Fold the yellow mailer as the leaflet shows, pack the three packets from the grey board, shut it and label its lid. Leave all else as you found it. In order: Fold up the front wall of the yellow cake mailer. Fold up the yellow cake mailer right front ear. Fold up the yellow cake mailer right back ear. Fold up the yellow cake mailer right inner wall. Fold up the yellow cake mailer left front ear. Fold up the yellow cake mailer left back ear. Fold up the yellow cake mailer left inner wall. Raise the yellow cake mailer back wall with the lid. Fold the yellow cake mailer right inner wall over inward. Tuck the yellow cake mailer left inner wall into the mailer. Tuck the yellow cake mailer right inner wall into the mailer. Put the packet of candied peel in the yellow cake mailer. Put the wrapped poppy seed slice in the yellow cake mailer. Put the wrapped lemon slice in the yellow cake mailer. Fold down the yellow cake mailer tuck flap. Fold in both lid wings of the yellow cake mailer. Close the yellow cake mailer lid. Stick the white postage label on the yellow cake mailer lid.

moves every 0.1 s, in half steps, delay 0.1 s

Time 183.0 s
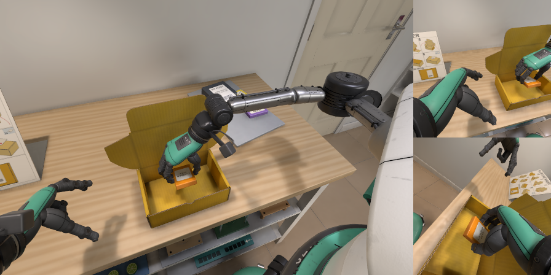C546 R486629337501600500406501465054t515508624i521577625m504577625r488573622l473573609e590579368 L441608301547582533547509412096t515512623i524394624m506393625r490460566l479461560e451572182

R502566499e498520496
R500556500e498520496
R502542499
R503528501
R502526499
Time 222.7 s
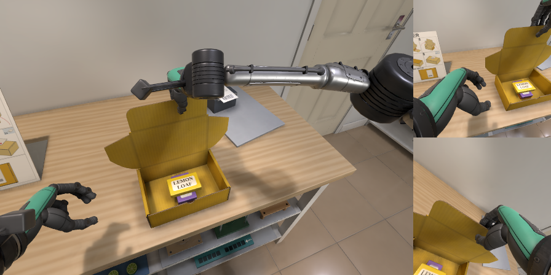C546 R485583360490596524465474590012t515531624i521557625m504559625r487555622l472557609e584552333 L441608301547582534547509412037t515479624i523428625m506427625r490459566l479461559e448573181

Rt500504500i500495500m500496500
Rt500499500i500496500m500495500l501500500
Rm500495500
Rt500504499i500498499m500501500r500497500l501499500
Rt501511498i500495498m500500499r500499500l500499500
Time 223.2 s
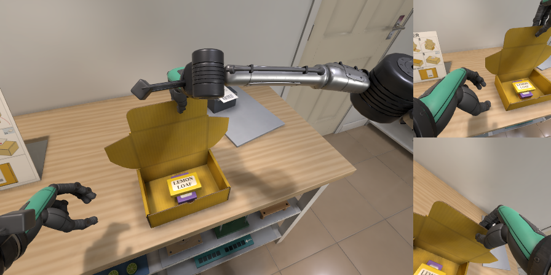C546 R485583360490596524465474590004t515533624i521551626m504552625r487551622l472554609e584552333 L441608301547582534547509412037t515479624i523428625m506427625r490459566l479461559e448573181

Rt501514497i500494498m500500499r500496499
Rr501496498
Rm500498500l501498499
hold
hold
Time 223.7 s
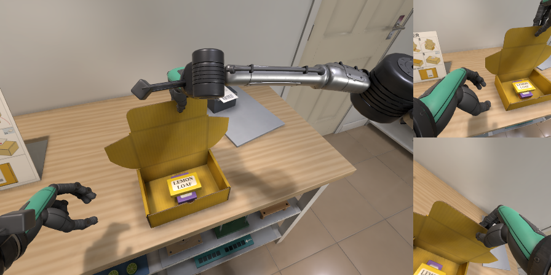C546 R485583360490597524465474590000t515536624i521550625m504551625r487551622l472554609e584552333 L441608301547582534547509412037t515479624i523428625m506427625r490459566l479461559e448573181

R504504490515500505500l500499500
R510508478531500511500
R513512470539500516500i499494497e515496505
R513518469545502518500l501498499e506496504
R513524469547502519500
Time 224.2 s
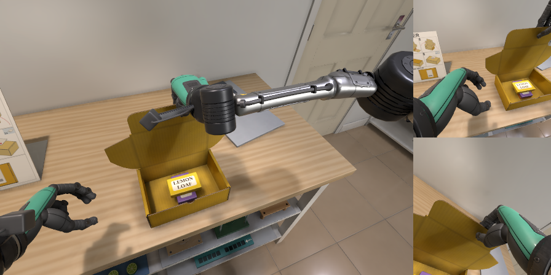C546 R487583355482587545468451581000t515536624i521550625m504551625r487551622l472555610e587551334 L441608301547582534547509412037t515479624i523428625m506427625r490459566l479461559e448573181

R512532471547500519500
R510540476544500516500
R507550482541502515500
R505554487537502515500t501510497i499493498r501496498l500498500e463526490
R503552492532500515500e465526489
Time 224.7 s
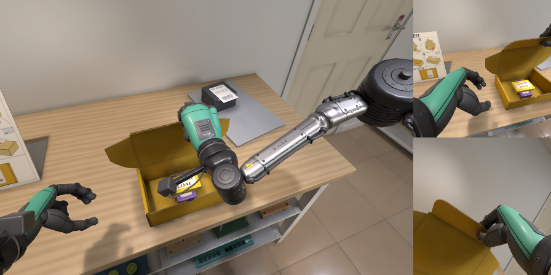C546 R489589349470557576479418553000t515538624i521552625m504552625r487552623l473553609e583555334 L442607301547582534547509412037t515479624i523428625m506427625r490459566l479461559e448573181

R501548497529500512500e471542493
R501546497525500509500r500498499l500499500e480556498
R500532500515500505500e488540498
hold
R499510503
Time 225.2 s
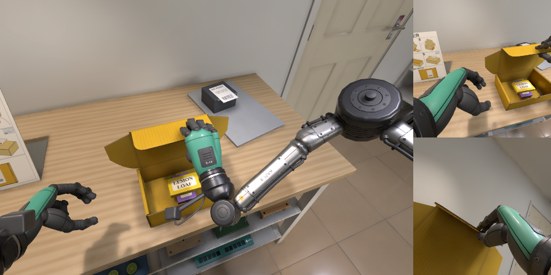C546 R489596348466536587487407534001t515538624i520553626m504554626r487552622l473553609e577564332 L441607301547582534547509412037t515479624i523428625m506427625r490459566l479461559e448573181

hold
hold
hold
R506514499493500499500t500505498i500495498m500498499r500499500
R514518496490500496500t499500500i500499500m500499500r500499500e517518510
R513528499t500499500i500501500m500501500r500501500l500501500e515528509
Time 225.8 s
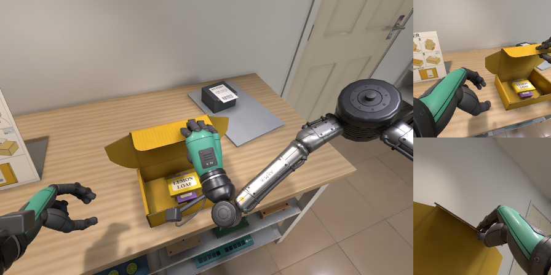C546 R490597347465537586487407535003t515537624i521554627m503555626r487553623l473553609e577564332 L441608301547582534547509412037t515479624i523428625m506427625r490459566l479461559e448573181

R506534504t500499500m500500499r500501499l500502500e506532504
R503534507t500500499i499500499m500500498r500502499l500503500e503532501
R503536507t500500499i499500499m500499498r501501499l500504500e505532502
R501536508t500496499i499507497m501504498r501507499l500508500e504532500
R499536509t500490499i500513498m501508497r501514498l500513500e504532500
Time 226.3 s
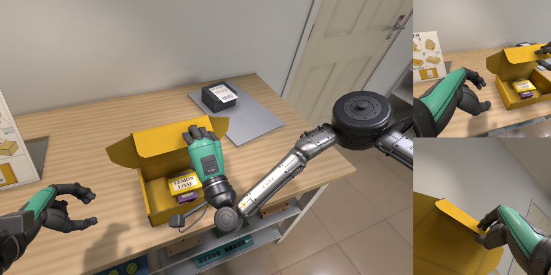C546 R491603347466539585485408536019t515529625i520562628m503565627r487558623l473556609e579571333 L441608301547582534547509412037t515479624i523428625m506427625r490459566l479461559e448573181

R500532511t500483499i500517496m501509497r501516498l498518500e504532498
R499528509t500486500i501516497m501510497r501515499l500515500e506528499
R498522510t500494500i501508498m501506498r500508500l500511500e506524499
R499518507t500502500i501499501e506522499
R500512504i500495502m501497499
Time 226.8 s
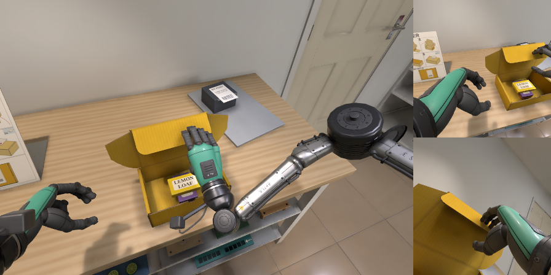C546 R491609349466540585485408537053t515515624i521581623m504584624r488577621l473577609e580578333 L441608301547582534547509412037t515479624i523428625m506427625r490459566l479461559e448573181

R499506503i500494502m500494500
Ri500492501m500494500
Ri500492500m499494500
Ri500492500m500495501
Ri500492499m500496501
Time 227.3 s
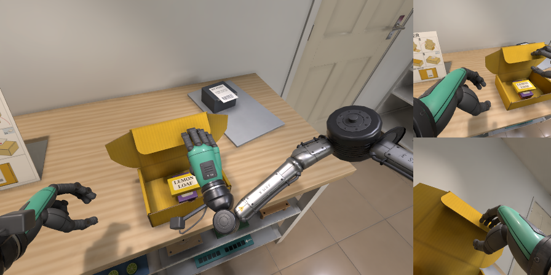C546 R491610349466540585486408537045t515518624i521579626m504577624r487577621l473578609e581580333 L441608301547582534547509412037t515479624i523428625m506427625r490459566l479461559e448573181

R500504500497500499500i500493499m500496501
R509500485492500497500i500494499
R516494467487500495500
R521490458484500494500i500498500
R521490458484500494500
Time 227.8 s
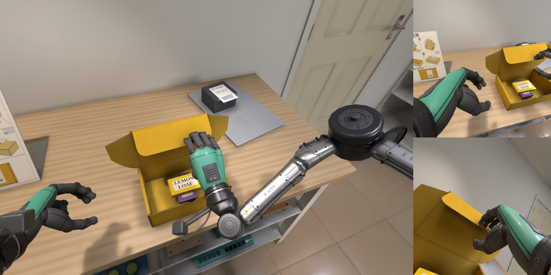C546 R493609344467546582483411543040t515518624i521572625m504574625r487577621l473578609e582580334 L441608301547582534547509412037t515479624i523428625m506427625r490459566l479461559e448573181

R524490459484502494500i500501500m499500500e503492503
R526490463484500494500
R534488477477494497500i500502500m500501500
R546486491468490501500i500503500m500502500
R561484505461488501500
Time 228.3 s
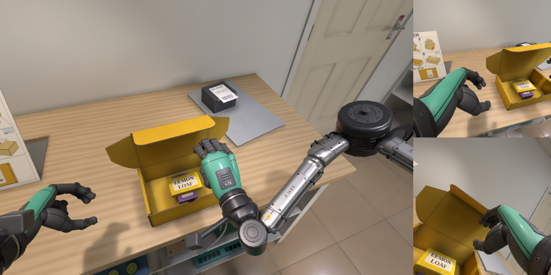C546 R501607334467562571478421558041t515518624i521573625m504574625r487577621l473578609e586578336 L441608301547581534547509412037t515479624i523428625m506427625r490459566l479461559e448573181

R570482512458484503500m500501500e622484522
R573480514455482506500e639480510
R571482513455484506500e643480498
R564484512460486504500
R552486510467488503500
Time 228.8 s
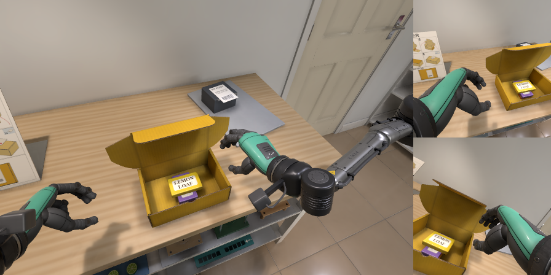C546 R519603336456582537470448580043t515518624i521575625m504576625r487577621l473578609e619574340 L441608301547582534547509412037t515479624i523428625m506427625r490459566l479461559e448573181

R531492506481492502500
hold
hold
R498500501500500500500
hold
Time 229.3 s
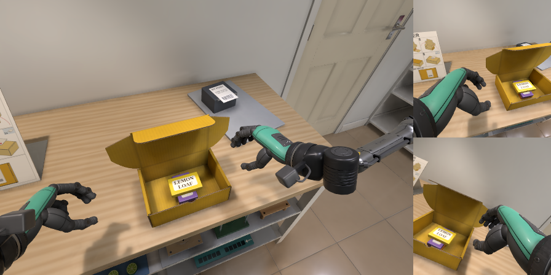C546 R524602336454585525466457584043t515518624i521575625m504576625r487577621l473578609e635573336 L441608301547582534547509412037t515479624i523428625m506427625r490459566l479461559e448573181

hold
hold
Rt500497501i500505501m500502500r500498500
Rt500488502i501512502m501510502r501487496l501493499
Rt500478501i502522501m501520502r501471479l504476491
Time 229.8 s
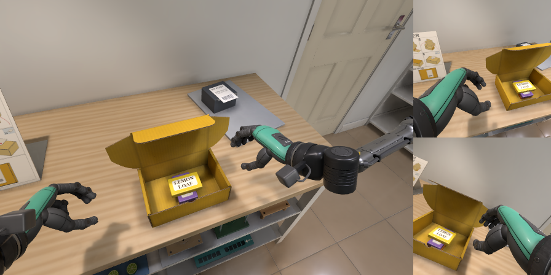C546 R524602337453585525467457584046t515516625i521578626m504577625r487576621l473578609e635573336 L441608301547582534547509412037t515479624i523428625m506427625r490459566l479461559e448573181

Rt500476499i502522499m502526500r502467459l507461471
Rt500481497m502521498r503477455l505469456
Ri501509497r502491468l503485461
Rr500498486l500499480
Rl500500495
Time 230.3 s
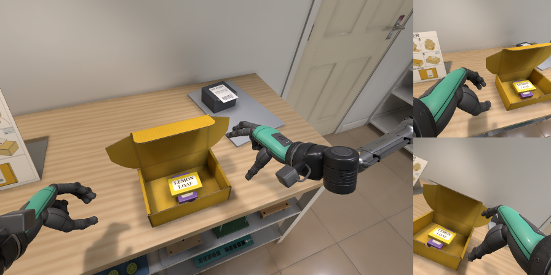C546 R524602337453585525467457584096t515489623i523603625m506605625r490540571l479538564e635573336 L441608301547582534547509412037t515479624i523428625m506427625r490459566l479461559e448573181

R501500502498500501500t500502501i500495501m500497500r500501496l500500497 L499500503t500498500i500501500m500502500
R505500517489498509500t500508501i500488501m500491500 L494498511502502490500t500495499r500500499
R513502536477496518500t500511501i500484501m500487500 L487494525506504482500t500498500r500501500
R519502550470492526500t500513501i500487500m500488500r500500499 L481494536509504475500t500496500i500501500m500502500
R522502558467492529500i500488500m500488500 L477492542509504470500t500501500m500499500
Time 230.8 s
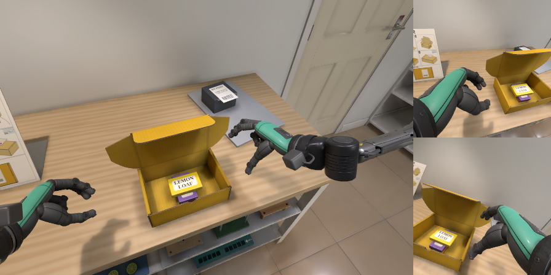C546 R526602341446583514468464588083t515495624i524591625m506596625r490541566l479539560e641573333 L440607305555576535546507412033t515476624i523428625m506429625r490460566l479461559e447576185

R523502560466492532500i500487500m500488500 L476492545508504468500t500501500m500499500
R522504558464492533500t500503498i500488500m500488500 L476494545510504467500m500499500
R522504558464492533500t500508499i500489500m500488500 L476496545510504467500
R522504556465492530500t500510500i500495500m500488500 L478496544509504470500
R518504549472492525500t500511500i500496500m500495500 L481496538509504475500
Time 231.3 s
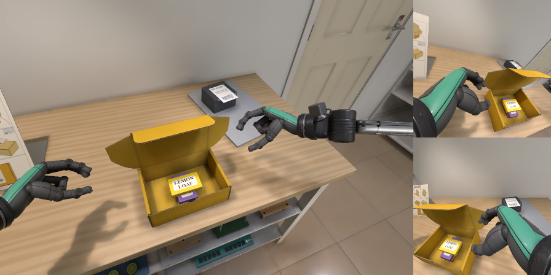C546 R531603356424563484468485594053t515508624i524574625m506578625r490540566l479539560e658573323 L434605317576553537544501410033t515477624i523429625m506429625r490460566l479461559e446590201

R515502539477494523500t500511500m500495500 L485498532506504478500
R512502534478494520500t500503500i500499500m500499500 L487496530505502481500
R507500536481496517500t501509499i500494499m500493499r500500499l500501498 L489498531503502488500
R500500541486498513500t500502500i500499500m500499500r499500500l500501500 L488498533
R496504543488498512500t500506500i500498500m500498500r499500500 L487498536
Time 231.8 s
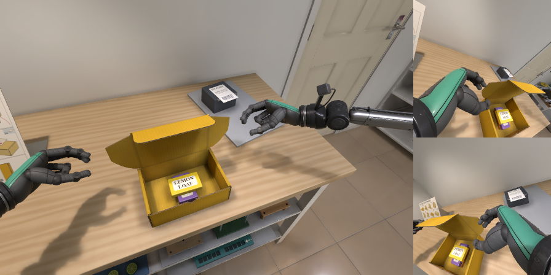C546 R533603366416543469464498593034t515520624i524569625m506569625r490540566l479539559e659573322 L430603326585537537540498409033t515477624i523429625m506429625r490460566l479461559e447595217

R488502549491498508500t500501501i500503501m500503501r500500501l500500501 L488498538
R479500552t500501500m500502500 L489500540
R479500537 L491500530
R491500515
hold
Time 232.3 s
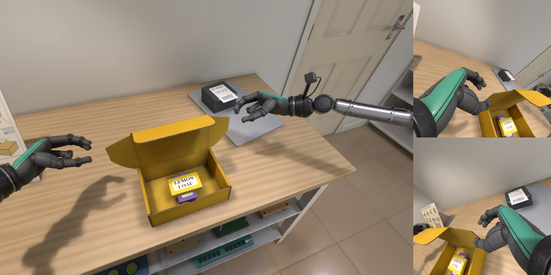C546 R529603378414538465463502593034t515522624i524571626m506571625r490540566l478539560e652577327 L427603336585538537541498409033t515477624i523429625m506429625r490460566l479461559e449593230

hold
hold
hold
hold
hold
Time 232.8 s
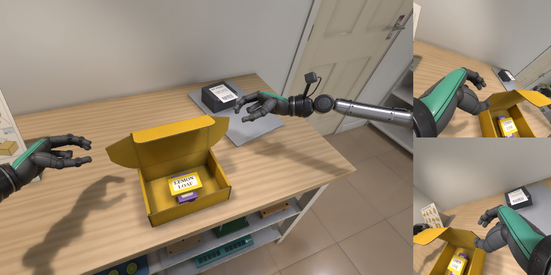C546 R530603377414538466463501593034t515522624i524571626m506571625r490540566l478539560e652577327 L427603335585538537541498409033t515477624i523429625m506429625r490460566l479461559e449593230

R484506494501500502500 L518506506502500499500
R467514488 L534512514
R459518485503498501500 L541516520503498501500e501514487
R460516487 L541516520
R461518486 L541518520
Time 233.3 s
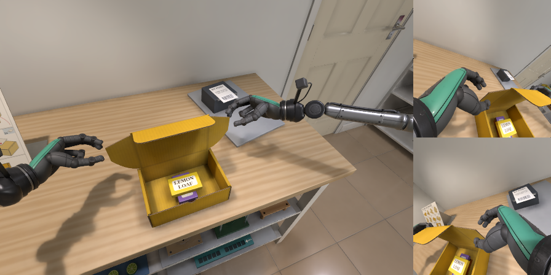C546 R523606375414537465462500593034t515522624i524571626m506571625r490540566l478539560e648578329 L434606339584538538541500409033t515477624i523429625m506429625r490460566l479461559e450595229

R466516486502500499500 L537516517503500501500
R479508492 L524510510
L508502503
R500500500
hold
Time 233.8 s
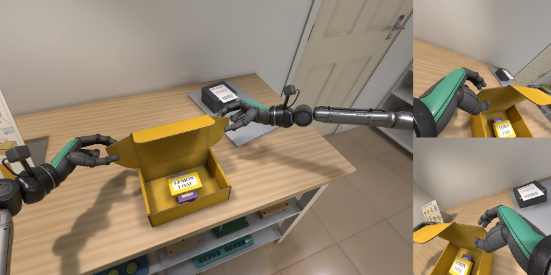C546 R517609373414538466463499593034t515522624i524571626m506571625r490540566l478539560e643575333 L441609342584538539541501409033t515477624i523429625m506429625r490460566l479461559e451598227

hold
Rt500503500i500496499m500498500 Lt500498500i500502500m500503500
Rt500505500i500494499m500496500 Lt500496500i500504500m500505500
Rt500505500i500494500 Lt500496500m500505500
Rt500504500m500496500 Lt500496500i500504500m500505500
Rt500504500i500496500m500496500 Lt500496500i500504500m500505500
Rt500504500i500495500m500496500 Li500504500m500505500
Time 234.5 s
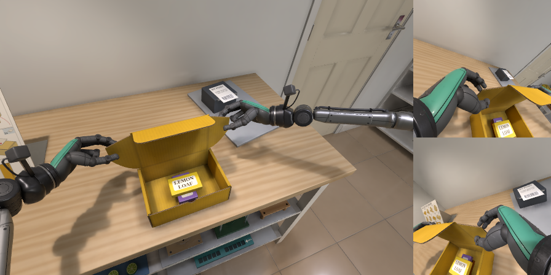C546 R517609373414538466463499593024t515527624i524565625m506567625r490540566l478539560e643575333 L441609341584538539541501409025t515473624i523433625m506434625r490460566l479461559e451598227

Rt500504500i500495500m500496500 Lt500497500i500504500m500505500
Rt500504500i500495500m500496500 Lt500497500i500504500m500505500
Rt500504500i500495500m500496500 Lt500496500i500504500m500505500
Rt500504500i500495500m500496500 Lt500496500i500504500m500505500
Rt500504500i500495500m500496500 Lt500496500i500504500m500505500
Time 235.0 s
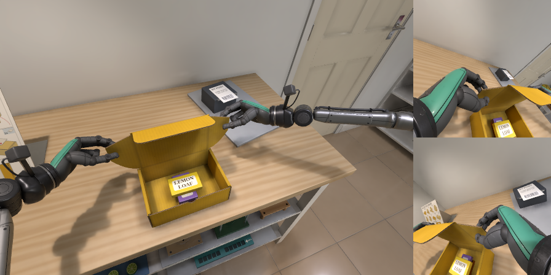C546 R517609373414538466463499593012t515533624i524558625m506561625r490540566l478539560e643575333 L441609341584538539541501409013t515468624i523439625m506442625r490460566l479461559e451598227

Rt500504500i500494500m500496500 Lt500496500i500504500m500505500
Rt500504500m500495500 Lt500496500i500505500m500505500
Rt499505500m500495500 Lt500496500i500505500
Rt499500500m500495500 Lt500498500i500505500m500501499
Rt500502499i499497499m500500499 Lt500498499i500501499m500503498
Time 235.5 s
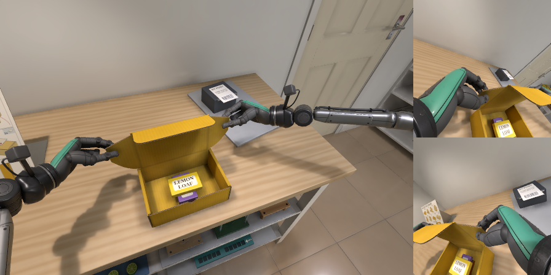C546 R517609373414538466463499593001t515537625i524552626m506555625r490540566l478539560e643575333 L440609341584538539541501409002t515463625i524446625m507448626r490460566l479461559e451598227

Rt501508497i499494498m500499499r500500499l501500499 Lt500492497i499502498m499505497r500499498l500500499
Rt501514495i498492497m500497498r500500497l501500497 Lt501487496i499504498m499508497r500500497l501500497
Rt501516495i498491497m499495498 Lt501486495m499508496
Rt501515495r500500497 Lr500500497
Ri497491496r500500497l501500498 Li499505498m499508496r500500497l501500497
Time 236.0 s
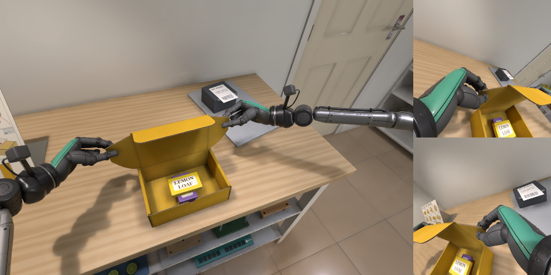C546 R517609373414538466463499593000t515539624i524552626m506553624r490540564l479539558e643575333 L441609342584538539541501409000t515462624i523448625m506448626r491460563l479461557e451598227

Rl501500498
Rr500500497l501500498 Lr499500497
Rr500500497l500500498 Lr499500497l500500498
Re503522497
R499500498r500501497l500500498
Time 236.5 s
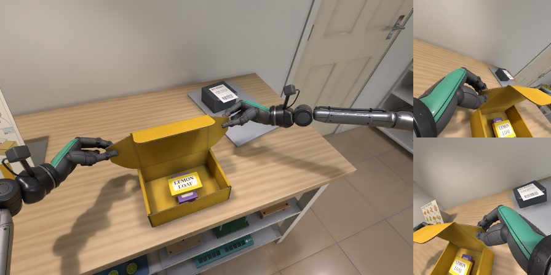C546 R517609373414538466463499593000t515539624i524552626m505553624r490540560l479539555e643575333 L441609342584537539541501409000t515462624i524448625m506448626r490460560l479461554e451598227

Re503534492 Lr500499498l500499499
Re502540490
Rr499501498l500501499e501538491
Re501532493 Lr500499499l500499499
Re499536492
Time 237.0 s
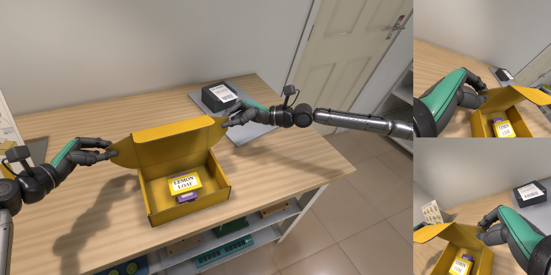C546 R517609373414538466463499593000t515539624i524552626m505553624r490541557l479540553e643584331 L441609341584537539541501409000t515462624i524448625m506448625r490460557l479460552e451598227

Rr500502499l500501499e498538490
R499502498500502500500e500530489 L502500499500496500500r500498499l500499499
R501502491500512500500e506518489 L504500494500486500500
R502502484500520500500e511524485 L505500491500480500500
R502502480500524500500 L508500488500474500500
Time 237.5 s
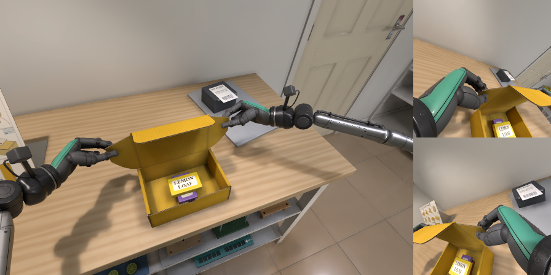C546 R517609373413538469466499594000t515539624i524552626m505553624r490543556l478541551e644592328 L441609341582538543546501411000t515462624i523448625m506448625r490458556l478458551e450599224

R500504478500532500500 L512500486497466499500
R500504478500538500500 L515502485497462499500
R498502479499534503500m500494497 L515502489500468500500e485460443
R497502484499526503500 L514502492500478500500i499503499m499510495e485456465
R494502485500520500500 L514502496500482500500
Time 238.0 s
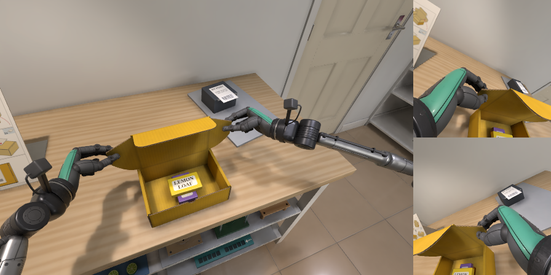C546 R518609369408538495495499600000t514540624i524551626m505554625r490543556l478541551e644606321 L442609338566538564569501428000t514461624i523448624m506447626r490457556l478458550e447594208

R494502485500518500500 L514502496499482498500
R493502483500516500500 L514504496499482498500
R492502482500518500500 L517504495499482498500t503489496i499504498m500512494
R489502479500522500500 L520502496500478500500
R488502477500524500500t503512496m500492496 L520502496500474500500
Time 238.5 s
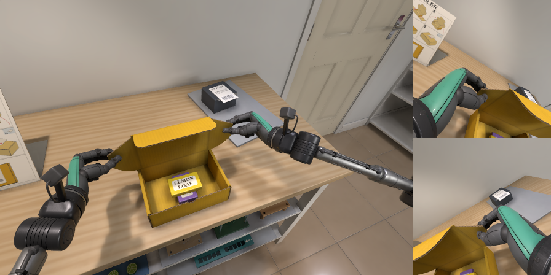C546 R519609367408538513513499599000t514540624i524552626m506554625r490543556l478541551e639615317 L444609336555537575580501441000t514460623i523448625m505447626r490457556l478458550e445587202

R487502475498526501500 L517502495500472500500
R483504470498528501500 L524502494499470498500
R476504464500530500500e432536483 L532502493501466497500
R470504461500526500500e429530487 L537502495502470499500
R465504463500520500500i497489496m499495497e431524486 L538502501502476499500
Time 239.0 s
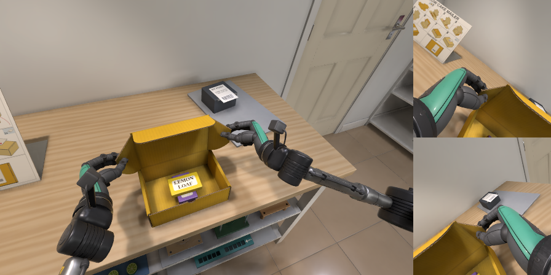C546 R517609362415537537539499592000t516540624i524553626m506553624r490543556l478541551e626625312 L450609334534538586593501463000t515461623i523447624m505448625r490457556l478458550e451601199

R459504470500518500500e427520486 L538502508501478497500t502487496i499505498m501508496
R454504474500520500500e418514487 L539502514499476498500
R449504478499522498500t499514495m500496498e414508487 L539500520499476498500
R445504484499520498500e414500487 L539500525501478497500e540552563
R455502486500510500500 L532500523501486497500t497485495
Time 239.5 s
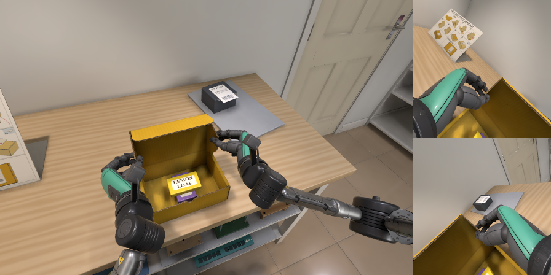C546 R510609356426537556560500580002t519537625i525556627m506554624r490543556l478541551e606629308 L458610335513538591599501485003t518464625i524445625m506447626r490457556l478458550e457613208

Rt496515495 Lt498484494
hold
R483502492
Rt495516494
hold
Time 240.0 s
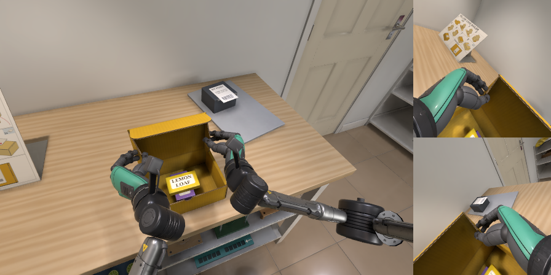C546 R506609356430537562566500575006t519536625i525558628m507556625r490543556l478541551e599629307 L460610337505538592600501494007t519465625i524441626m507444627r490457556l478458550e461618214

hold
R490510482 L516506496
R496516471499490498500 L521514482502508499500
R499522466 L521520478
R499526466 L522524480
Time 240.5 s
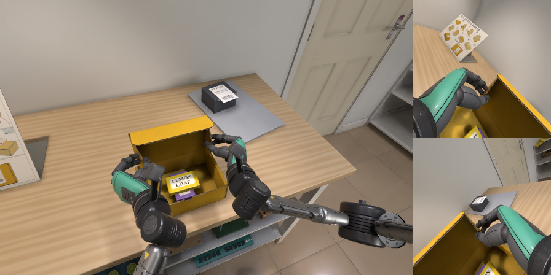C546 R508611353430537561566500575006t517536625i526558628m507555625r490543556l478541551e600630306 L462611334506537593600501494008t517464625i525441626m507443628r490457556l478458550e461618211

R497530468497490499500 L521528482
R496534471 L518530486
R495536474i495482494m499494498e519506494 L516532487
R496538476e520504496 L514534487497508499500
R498540479497490497500 L512534488
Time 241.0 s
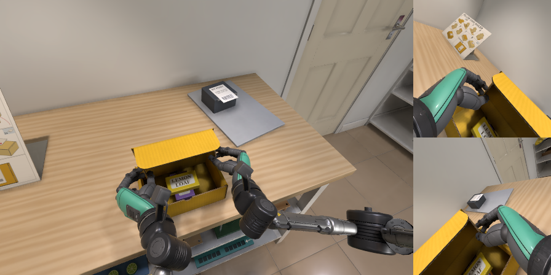C546 R510617346429536561565500576006t515536625i527559628m506554625r490543556l478541551e605633303 L465617328506537593600501493008t516464625i525440627m507445627r490457556l478458550e463619203

R499540483 L509534490497510499500e494490475
R503538486498488496500 L504534490497512499500e490484472
R505538491498484496500t501516495i494481493m500496498 L498534490499512498500e489480470
R511534495497480499500 L491530489499516498500e483470466
R515530500497478499500 L485526489497520499500e481464465
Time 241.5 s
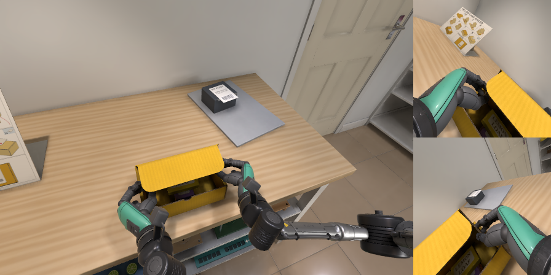C546 R514625343426536556560499580005t513536625i528557628m506554625r490543556l478541551e613634301 L465626324512536592599501487007t515465625i525441626m507446626r490457556l478458550e462617196

R509522501t504516495i492482493 L489516494
L495506498497506499500
Lt503483495i498507498
hold
Rt501518494i499485494m500498499
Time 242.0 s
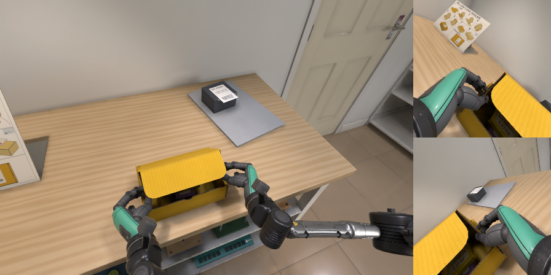C546 R515628343422536551555500584004t515535625i522555627m506553624r490543556l478541551e620633302 L463628322519537591598500480004t515464625i524444626m507446626r490457556l478458550e459612191

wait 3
Rt498513496i495488496
Rt499505499i498496499m500500501
R495500498t500499500i500501500m500501500
Rt500499500i501501500m500502500
Rt500498500i501503500m500503500
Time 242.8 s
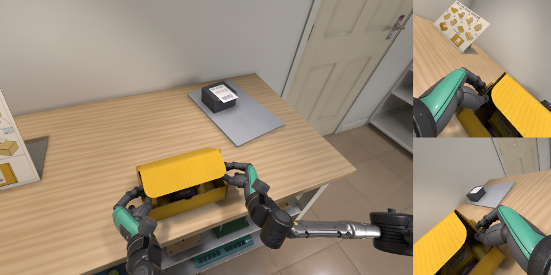C546 R516628343422537551555500584005t517534626i526555627m506552624r490543556l478541551e620633302 L463628322519537591598500480004t515464625i524444626m507446626r490457556l478458550e459612191

Rt500498500i500502500m500503500
Rt500495499i500506499m500506500r500499501l500499501
Rt499492499i498513498m500512501r500499502l501498503
Rt498489499i497518497m500515501r500498506l501498505
Rt498493499i496516497r500499504l501499503
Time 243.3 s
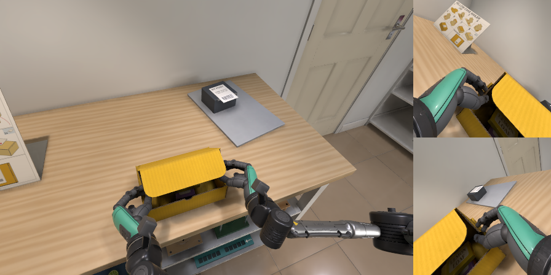C546 R515628343422537550553500585017t517529625i526562626m506559624r490542557l478540552e621632302 L463628322519537591598500480004t516464625i524444626m507446626r490457556l478458550e459612191

Ri498505500l500500502
Rt499500500i500498501r500498503l500500502
R501500497i501495501r500498503
R512500482r500499503
R522500465i500498500r500500502l500500502 Li500504498
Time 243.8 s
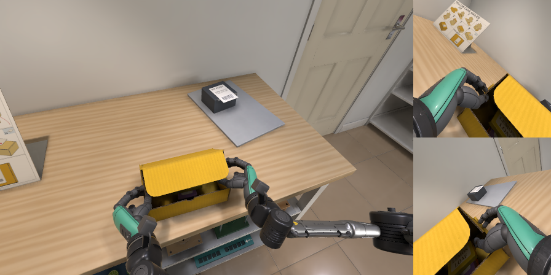C546 R515628343421537550553500585035t515522624i524573625m506571625r490539563l478539557e621632302 L463628322519537591598500479001t516462624i523446625m507447626r490457556l478458550e459612191

R529498460499498498500
R534496468r500500502e535494496
R551494493498494496500r500501501l501500501e559478512
R562488519499488492500r500501501e583460526
R553478538499476483500 Lt501487495i499502500
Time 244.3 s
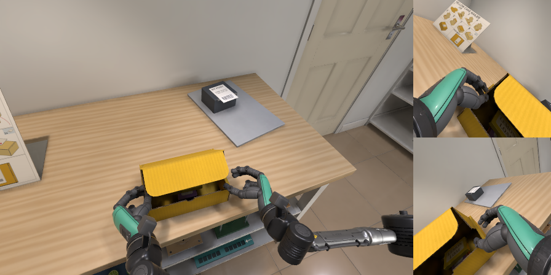C546 R524628335421539548551499586033t515522625i524571625m506571625r490539565l478539559e630631301 L463628322519537591598500479000t516462625i524446625m507448626r490457556l478458550e459612191

R534466549500464474500 Lt501485494i499503499
R521460554500458470500
R516456554500458470500 Lt501487495i499502499m499509496
R515454555500458470500 Lt501486495
R515454557500458470500 Lt501485494i499503499m499510495
